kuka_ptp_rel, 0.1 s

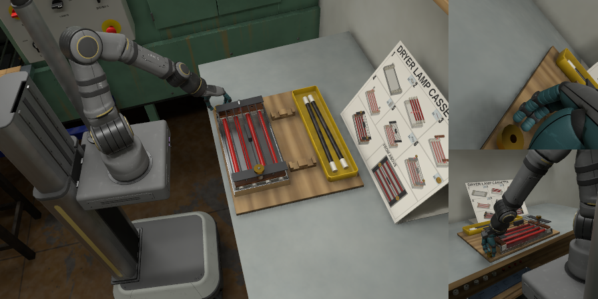R joints 68 -16 108 138 -42 10 79, 362 210 33, -1 0 -100, 99 11 0, 34, tips 13 16 104, 20 63 105, 6 62 105. Torso joints 522. Base. Camera 438 -778 1009, -6 63 -78, 99 -8 -13

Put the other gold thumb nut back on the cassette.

PTP_REL {A1 0.01, A2 -0.15, A3 0.03, A4 0.05, A5 0.10, A6 -0.14, A7 0.01}
GRIP(26.0)
SET_index({index_x 0.0, index_y -1.3, index_z 0.0})
SET_middle({middle_x 0.0, middle_y -1.2, middle_z 0.2})
